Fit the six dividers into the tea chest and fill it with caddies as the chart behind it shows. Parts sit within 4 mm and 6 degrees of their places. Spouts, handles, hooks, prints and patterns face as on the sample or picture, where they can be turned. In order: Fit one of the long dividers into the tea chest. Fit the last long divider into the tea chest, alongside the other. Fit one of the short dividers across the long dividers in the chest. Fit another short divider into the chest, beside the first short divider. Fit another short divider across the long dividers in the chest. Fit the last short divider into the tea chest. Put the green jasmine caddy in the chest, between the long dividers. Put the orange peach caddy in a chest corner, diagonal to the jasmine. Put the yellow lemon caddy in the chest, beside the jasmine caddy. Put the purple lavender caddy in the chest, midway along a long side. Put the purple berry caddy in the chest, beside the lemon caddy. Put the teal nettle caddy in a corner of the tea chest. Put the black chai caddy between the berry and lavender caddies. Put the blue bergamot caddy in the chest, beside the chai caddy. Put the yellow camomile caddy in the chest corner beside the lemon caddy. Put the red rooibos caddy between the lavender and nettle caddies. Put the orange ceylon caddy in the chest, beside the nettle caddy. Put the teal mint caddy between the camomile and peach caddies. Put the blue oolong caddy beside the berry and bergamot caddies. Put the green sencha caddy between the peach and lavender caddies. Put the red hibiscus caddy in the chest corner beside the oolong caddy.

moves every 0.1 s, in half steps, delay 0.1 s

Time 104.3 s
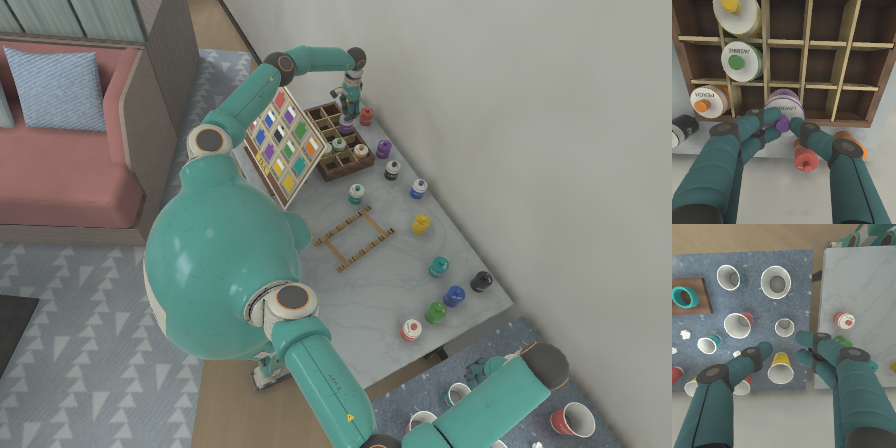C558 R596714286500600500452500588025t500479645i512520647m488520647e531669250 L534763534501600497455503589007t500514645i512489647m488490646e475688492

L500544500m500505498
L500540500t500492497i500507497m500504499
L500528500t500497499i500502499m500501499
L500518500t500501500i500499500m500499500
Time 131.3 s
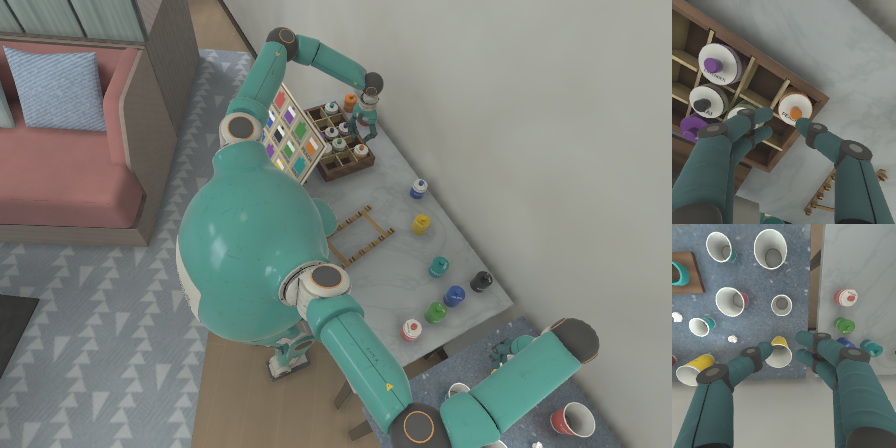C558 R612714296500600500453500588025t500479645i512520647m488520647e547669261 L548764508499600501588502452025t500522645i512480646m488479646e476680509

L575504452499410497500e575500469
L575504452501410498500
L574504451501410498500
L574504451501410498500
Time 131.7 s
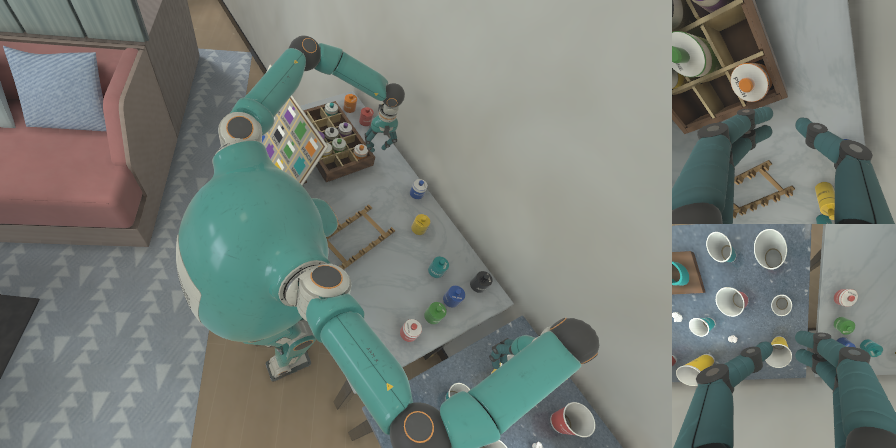C558 R612715296500600500453500588025t500479645i512520647m488520647e547669261 L562765499499600500600501508025t500522645i512480646m488479646e493680503

L573504452501410498500
L573506452501412498500
L574506451501412498500
L574506451501416498500
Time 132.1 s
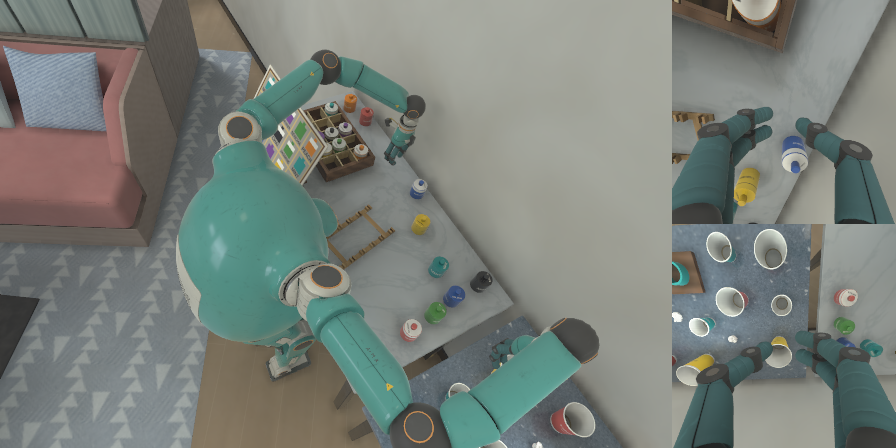C558 R612714296500600500453500588025t500479645i512520647m488520647e547669261 L580766487499600500568501573025t500522645i512480646m488479646e508683493

L575506452501424498500
L575506452501436498500
L570506453501450498500
L558506463501468498500
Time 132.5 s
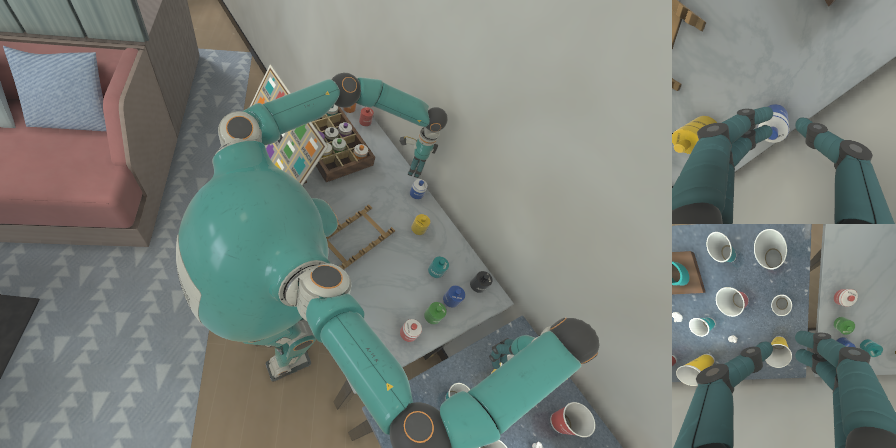C558 R612714296500600500453500588025t500479645i512520647m488520647e547669261 L596768476499600499522501598025t500522645i512480646m488479646e522689478

L540506476501482498500
L519504490
hold
hold
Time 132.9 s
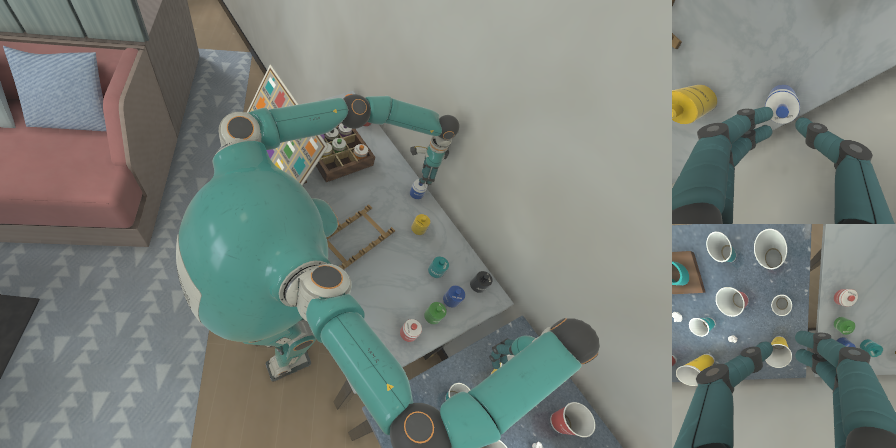C558 R612714296500600500453500588025t500479645i512520647m488520647e547669261 L602769471500600499510501599025t500522645i512480646m488479646e529696465

hold
L500512500
L500526500
L500536500
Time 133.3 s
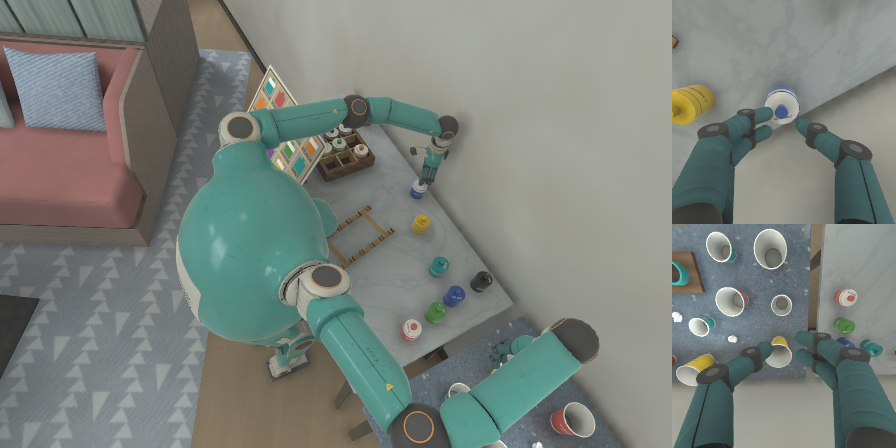C558 R612714296500600500453500588025t500479645i512520647m488520647e547669261 L602769471500600500510500599025t500522645i512480646m488479646e529696465

L500534500t500496500i500504500m500504500
L500528500
L500518500t500495500i500504500m500505500
L500510500t500495500i500505500m500505500
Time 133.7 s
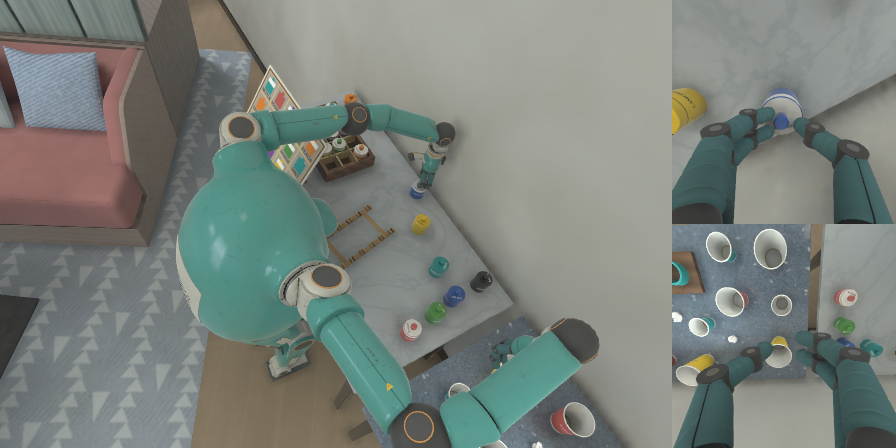C558 R612714296500600500453500588025t500479645i512520647m488520647e547669261 L602777471500600500510500599019t500518645i512483646m488482646e530701463

Lt500496500m500505500
Lt500496500i500504500m500505500
Lt500495500i500505500m500505500
Lt500499500i500501500m500501500
Lt500496498i500503498m500503498
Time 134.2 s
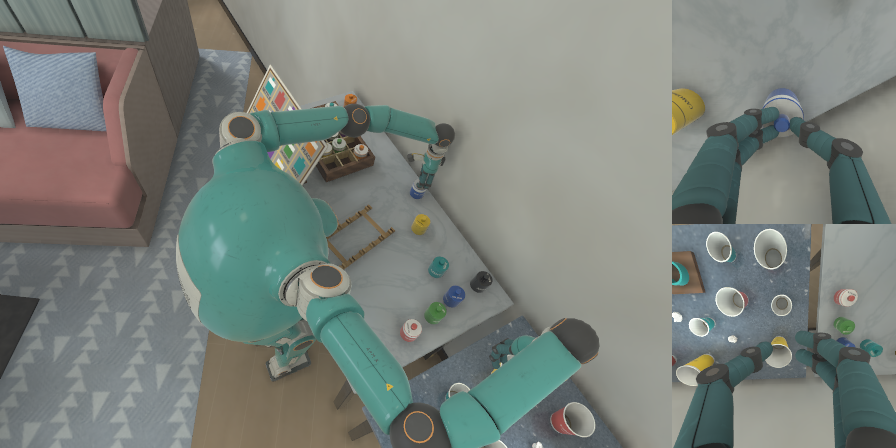C558 R612714296500600500453500588025t500479645i512520647m488520647e547669261 L602778471500600500510500599010t500514646i512487647m488487647e530702463

Lt500492496i500506497m500506497
Lt500489495i500508497m500508497
L500494500
L497476501500502500500
L493454505500504500500i500508497
L475434521500514500500m500508497
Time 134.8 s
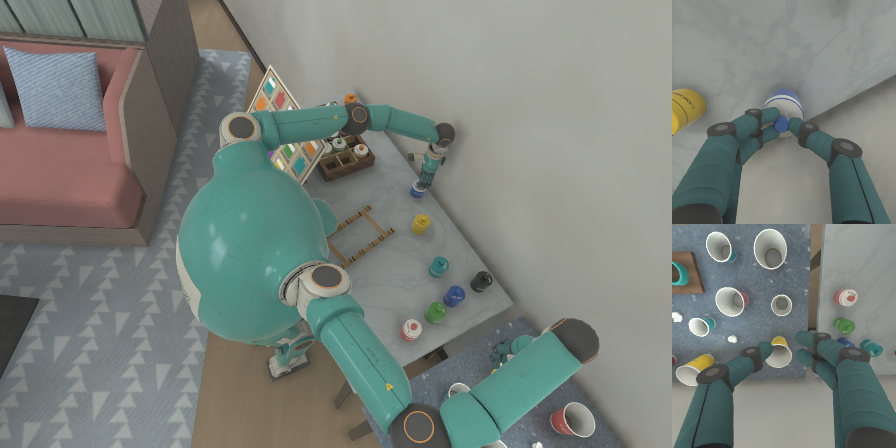C558 R612715296500600500453500588025t500479645i512520647m488520647e547669261 L602776471500600500511500599008t500513645i512487646m488488646e530701464

L452424536500526500500
L433430550500540500500e438416587
L422442558499554502500e429430583
L418452561498570504500
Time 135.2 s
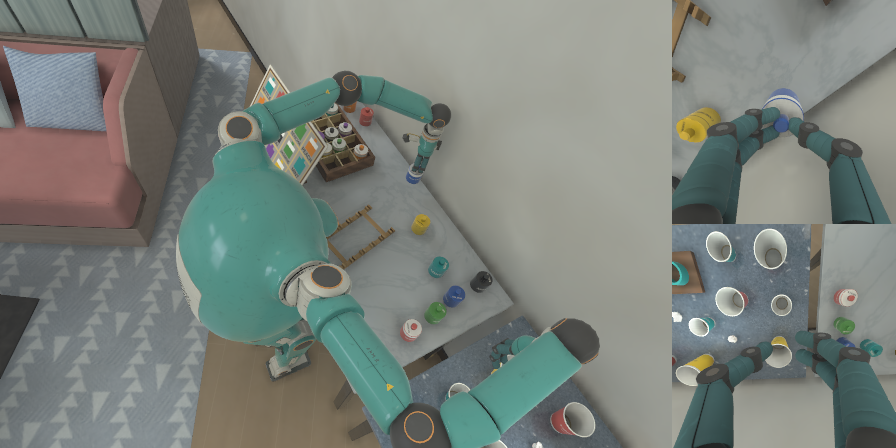C558 R612714296500600500453500588025t500479645i512520647m488520647e547669261 L594761478501600501529499596008t500513645i512488646m488488646e520685479

L418458561498580504500
L417458563498584504500
L414464565498586504500
L414476565499586502500
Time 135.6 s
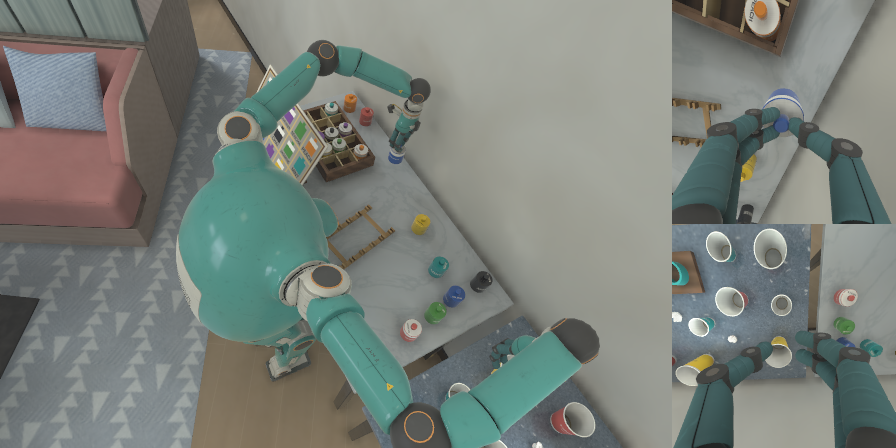C558 R612714296500600500453500588025t500479645i512520647m488520647e547669261 L576751492500600500575500566008t500513645i512488646m488488646e503675495

L413482567499586502500
L413490567498586504500
L413496567498588504500
L410500568499588502500e416496526
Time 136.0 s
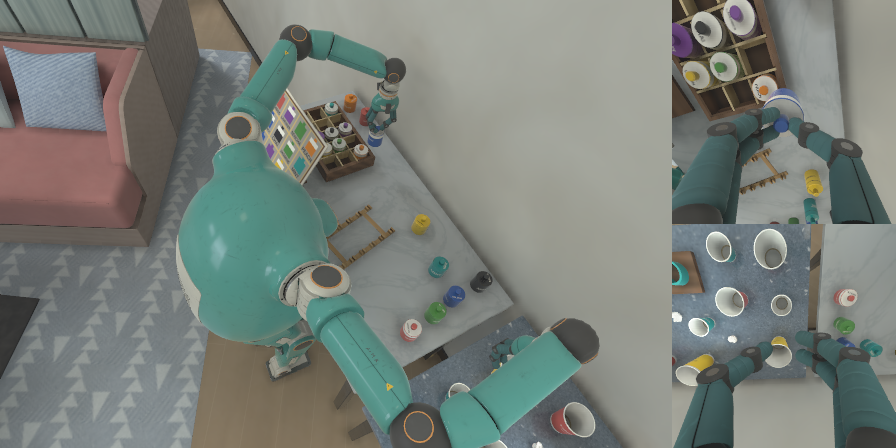C558 R612714296500600500453500588025t500479645i512520647m488520647e547669261 L557747506499600500600501508008t500513645i512488646m488488646e484674505

L410500568499588502500
L412498569499586502500
L412502569501586503500
L412502569501582503500
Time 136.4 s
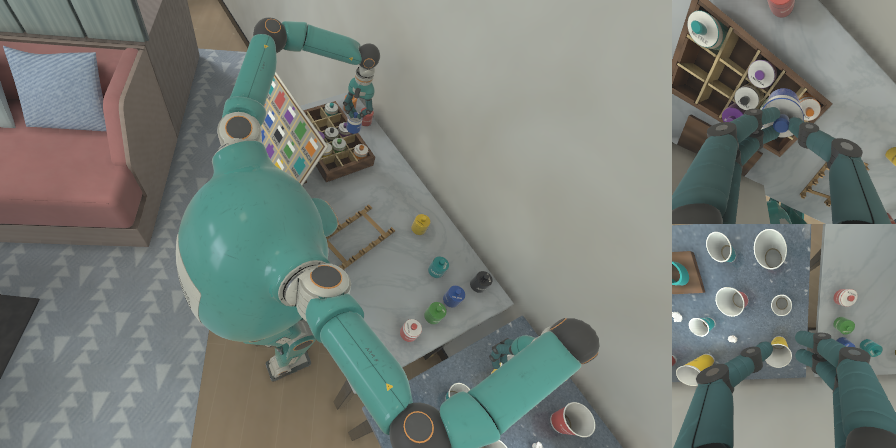C558 R612714296500600500453500588025t500479645i512520647m488520647e547669261 L538747521499600501585501447008t500513645i512488646m488488646e466674510

L413504567499576502500
L421516560500564500500
L434530549500552500500
L460540529500534500500
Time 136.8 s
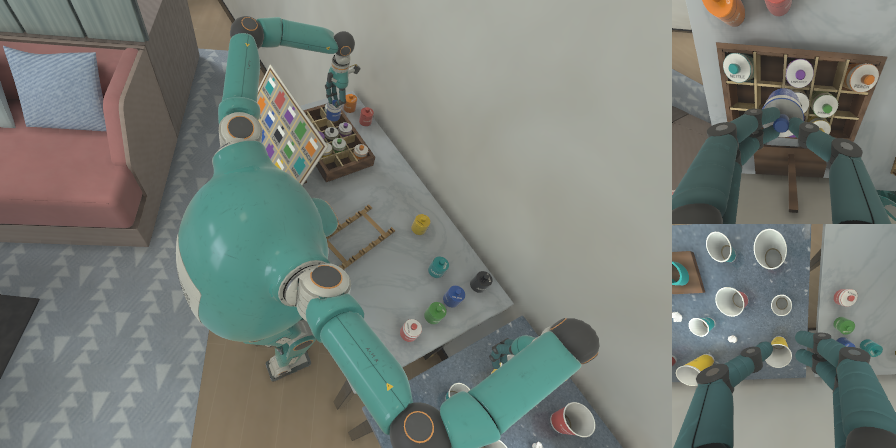C558 R612714296500600500453500588025t500479645i512520647m488520647e547669261 L519749535499600502545502411008t500513645i512488646m488488646e450675511

L485540512500520500500
L498532504502510501500
L500522500
hold
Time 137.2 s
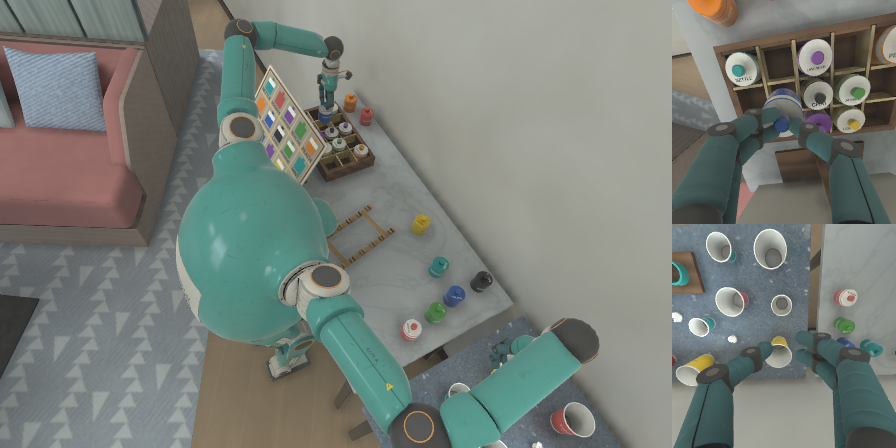C558 R612714296500600500453500588025t500479645i512520647m488520647e547669261 L514757539499600502528503404008t500513645i512488646m488488646e448677511

L500502500
hold
hold
L500508500499500497500
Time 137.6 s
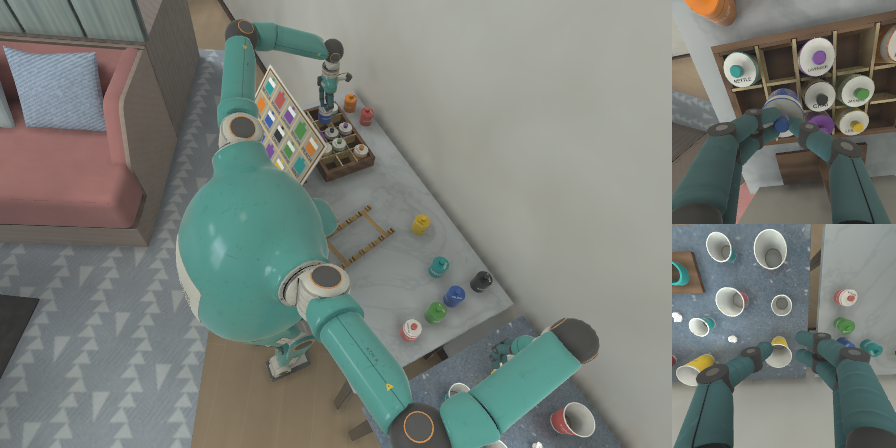C558 R612714296500600500453500588025t500479645i512520647m488520647e547669261 L514758539499600503528503404008t500513645i512488646m488488646e448678512

L498518499
L497526501
L500532500e506504501
L500540500e512506502
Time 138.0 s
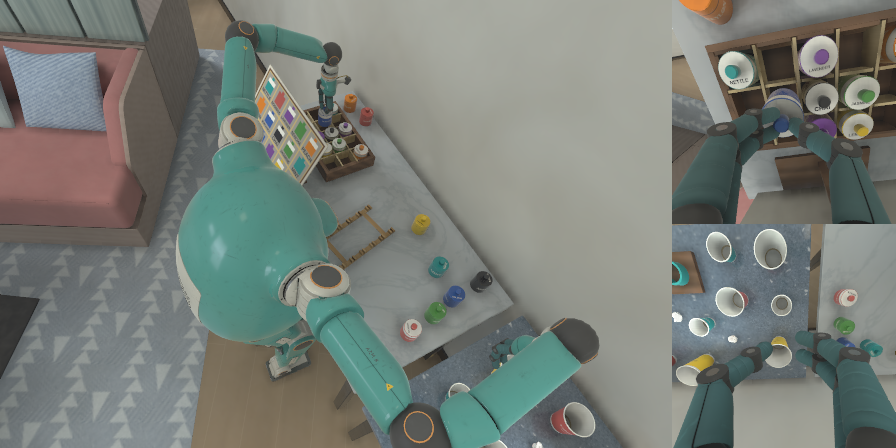C558 R612714296500600500453500588025t500479645i512520647m488520647e547669261 L514762539500600502528502404008t500513645i512488646m488488646e448679512

L501544498e510512503
L500542500e510512503
L500542500t500493498i500506498m500506498
L502528501t500498499i500502499m500502499
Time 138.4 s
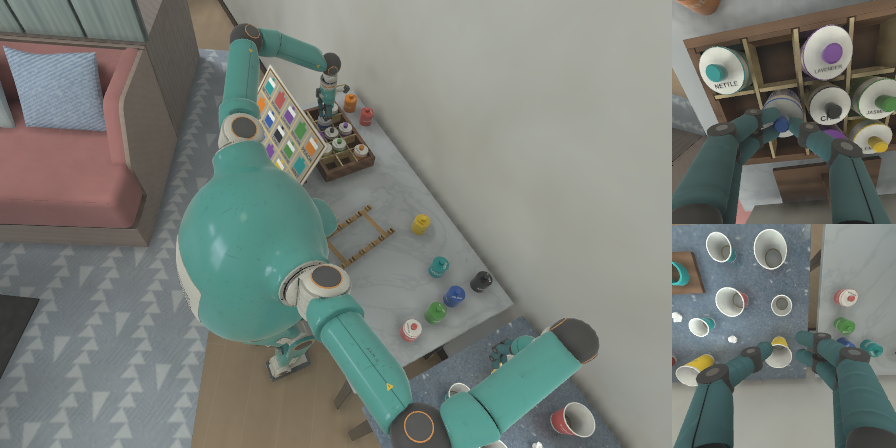C558 R612715296500600500453500588025t500479645i512520647m488520647e547669261 L514772539500600502528502404008t500513645i512488646m488488646e451681513

L500518500t500501500i500499500m500499500
Lt500502500i500498500m500498500
Lt500503500i500496500m500496500
Lt500504500i500495500m500495500
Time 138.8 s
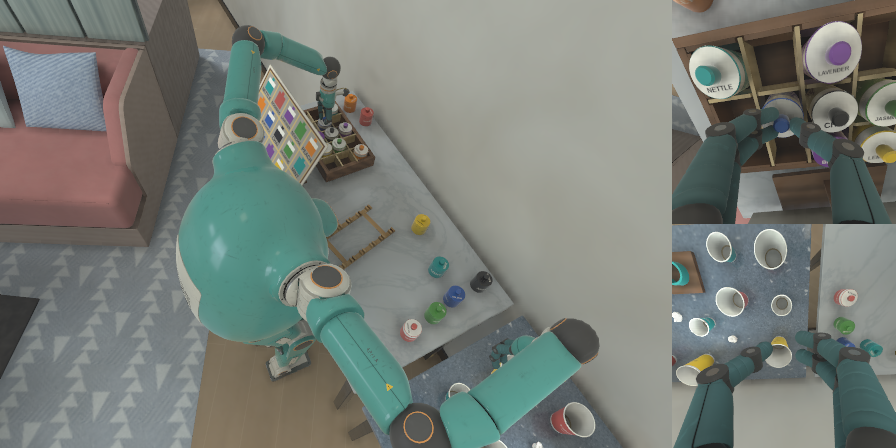C558 R612714296500600500453500588025t500479645i512520647m488520647e547669261 L514775539500600503528502404010t500514645i512486646m488487646e452682513

Lt500508500i500493500m500493500
Lt500509501i500496500m500495500
Lt500509501
L500492500t500507501i500499500
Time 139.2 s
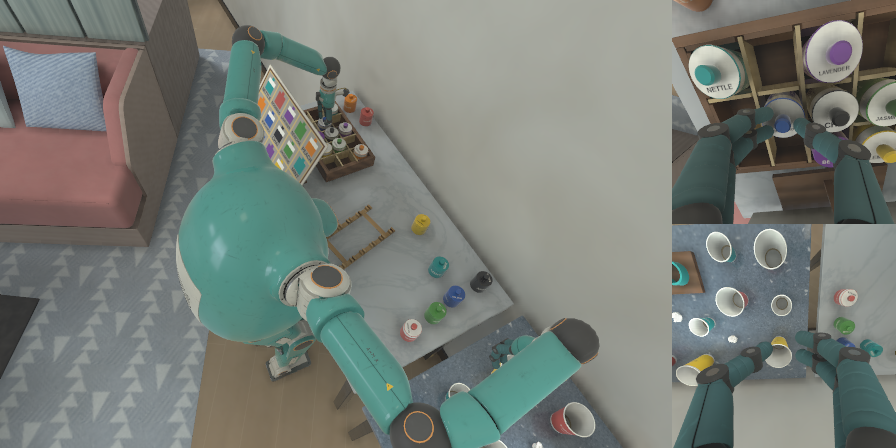C558 R612714296500600500453500588025t500479645i512520647m488520647e547669261 L514775540500600503528502404023t500520645i512480646m488481646e452683513

L500470500
L509450491t500500501
L525450470t500497500
L544462446
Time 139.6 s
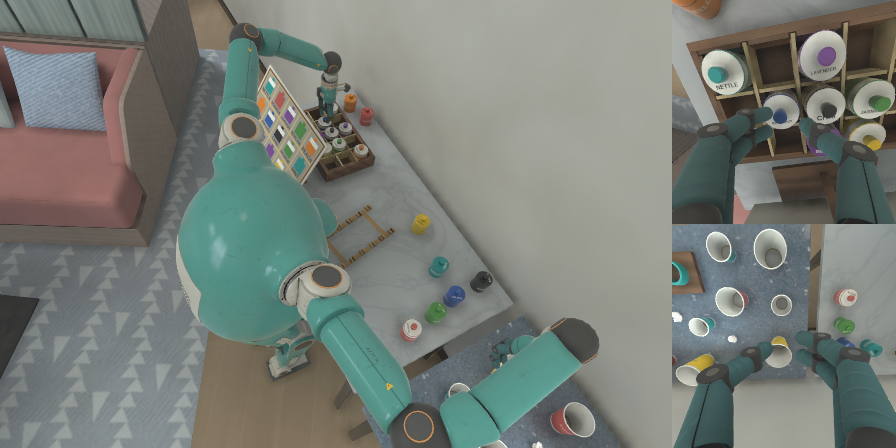C558 R612714296500600500453500588025t500479645i512520647m488520647e547669261 L515768538501600503528502404028t500525646i512480646m488480646e450681512

L565480419500498500500
L578494403500496500500e557494499
L581500398498494499500t500499500e573494495
L582502396498494499500
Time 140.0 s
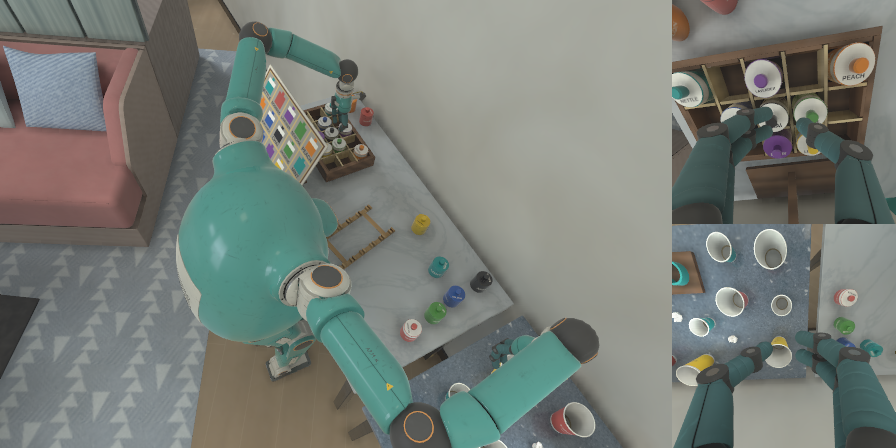C558 R612715296500600500453500588025t500479645i512520647m488520647e547670261 L529764520500600503530502405026t500522645i512479646m488480646e457679512

L582502396498494499500
L581504398500494500500
L583504399500492500500
L583504399498492499500e596504467
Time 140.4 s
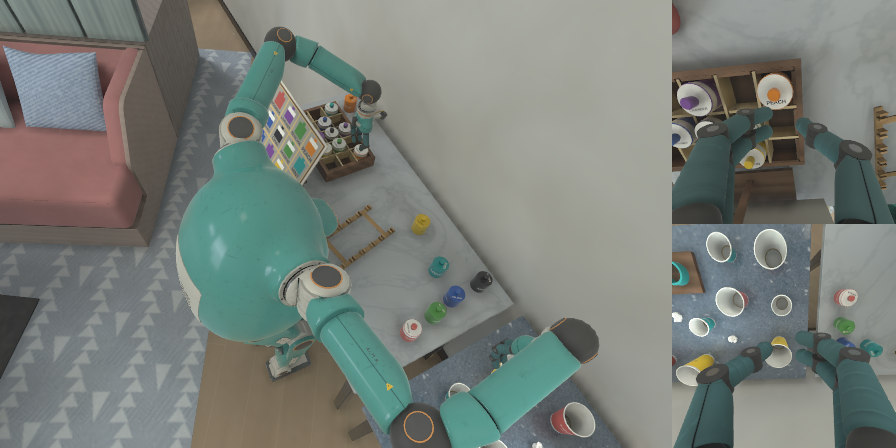C558 R612714296500600500453500588025t500479645i512520647m488520647e547669261 L547765498500600502534502406025t500522645i512479646m488480646e475679510

L583504399498494499500
L581504398498494499500
L583504399500492500500
L583506399500492500500
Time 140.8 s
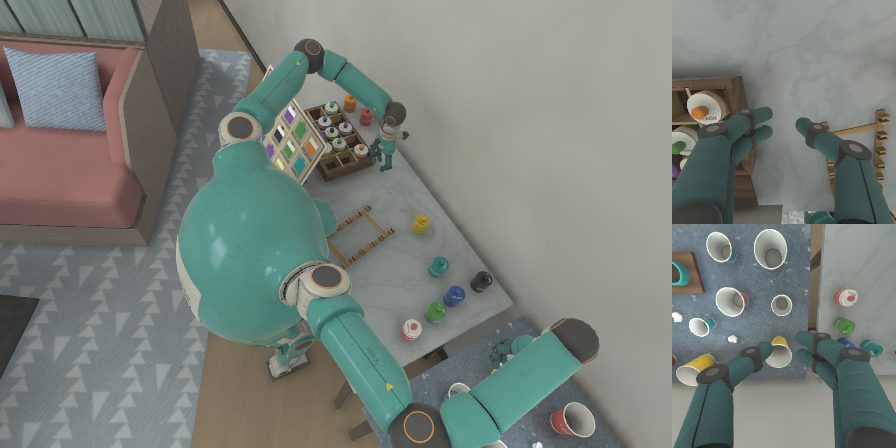C558 R612714296500600500453500588025t500479645i512520647m488520647e547669261 L565765476500600501539501408025t500522645i512479646m488480646e496681501

L583506399498494499500e587514429
L582506401498494499500
L583504399501494498500
L580504400501494498500
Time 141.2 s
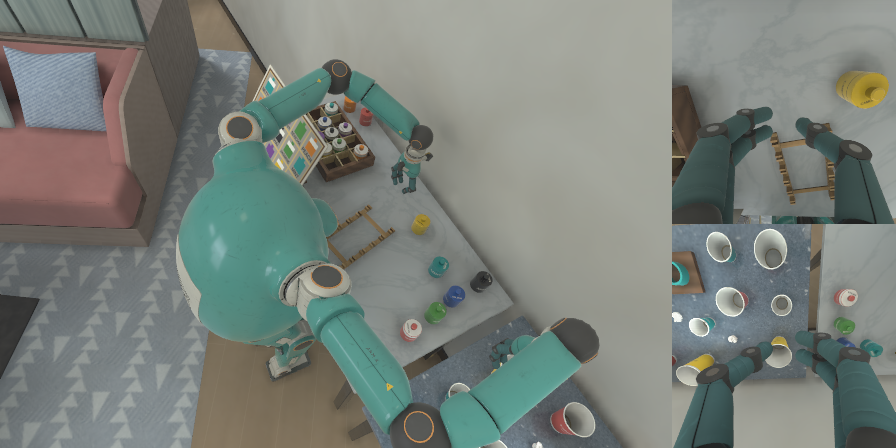C558 R612714296500600500453500588025t500479645i512520647m488520647e547669261 L582767454499600500544501410025t500522645i512479646m488480646e515685486

L577504405499496497500
L566506417
L549506438500498500500
L530504464
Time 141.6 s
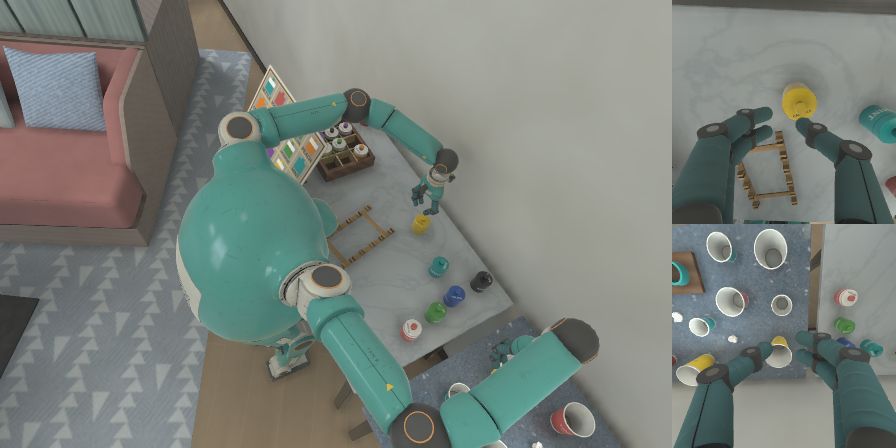C558 R612714296500600500453500588025t500479645i512520647m488520647e547669261 L597768435500600500546500411025t500522645i512479646m488480646e529691465

L515502485
L504502497499500497500
hold
L499500502
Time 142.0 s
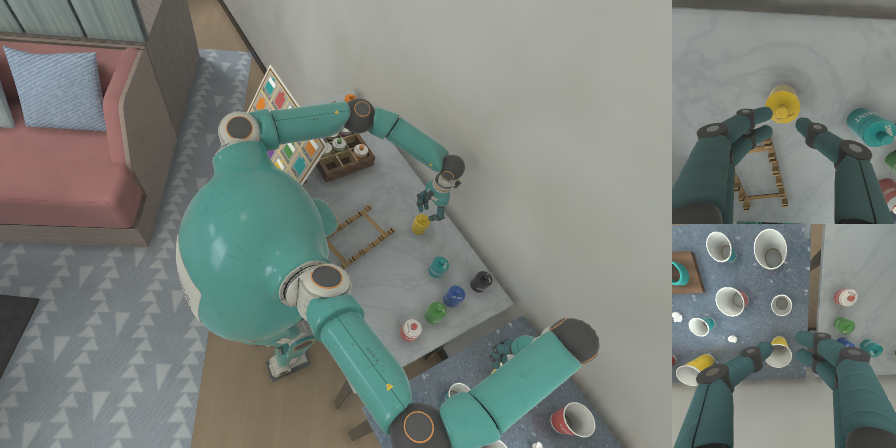C558 R612714296500600500453500588025t500479645i512520647m488520647e547669261 L600768431500600500547500412025t500522645i512479646m488480646e532693458

L500506500
L502518501
L501530498
L501536498
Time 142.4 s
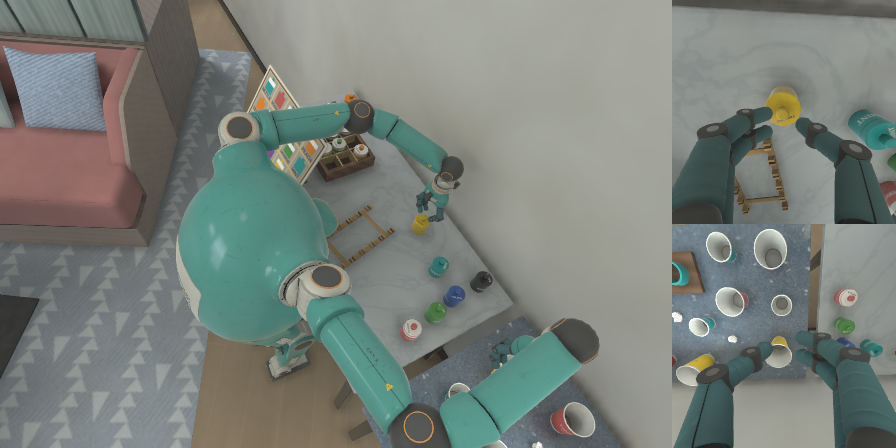C558 R612714296500600500453500588025t500479645i512520647m488520647e547669261 L600771432500600500547500412025t500522645i512479646m488480646e532694458

L501534498t500495500i500505500m500504500
L500526500
L500514500t500495500m500504500
Lt500495500i500505500m500505500
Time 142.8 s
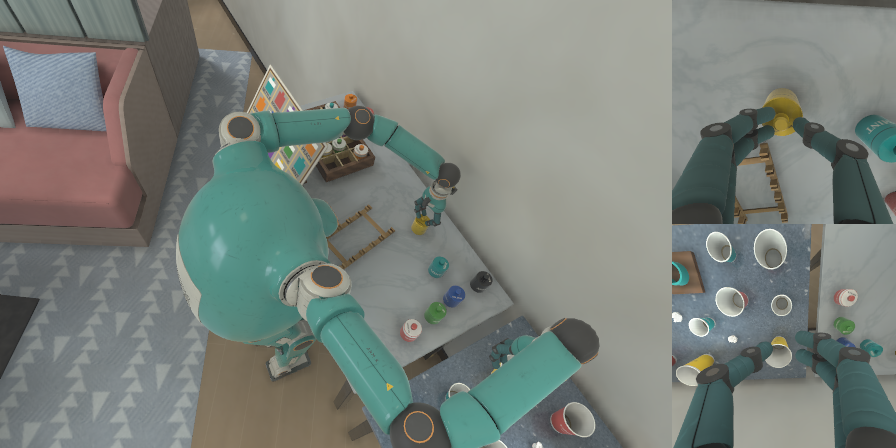C558 R612714296500600500453500588025t500479645i512520647m488520647e547669261 L600777431500600500547500412018t500518646i512483646m488483646e532699457

L500502500t500495500i500505500
Lt500495500m500505500
Lt500499500i500502500m500505500
Lt500497498i500502499m500502499
Lt500493497i500505498m500505498
